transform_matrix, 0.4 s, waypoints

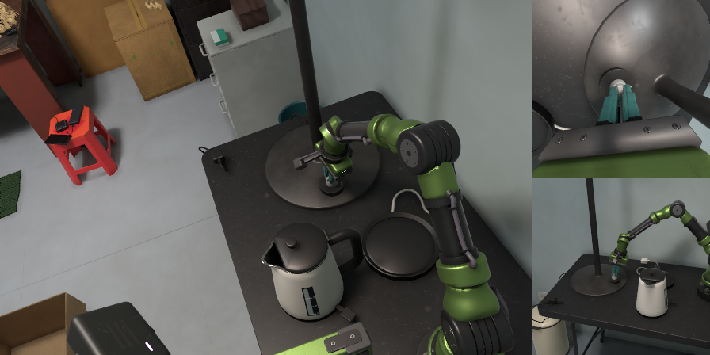R 530 44 68, 27 2 -96, 95 18 27, 11. Camera -231 280 1012, 66 -6 -75, -30 -94 -19
matrix: -0.179 0.945 0.273 0.530 0.983 0.182 0.017 0.044 -0.034 0.272 -0.962 0.068; gripper: 0.011

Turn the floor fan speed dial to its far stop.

matrix: 0.476 0.834 0.280 0.530 0.865 -0.502 0.025 0.044 0.162 0.230 -0.960 0.070; gripper: 0.008
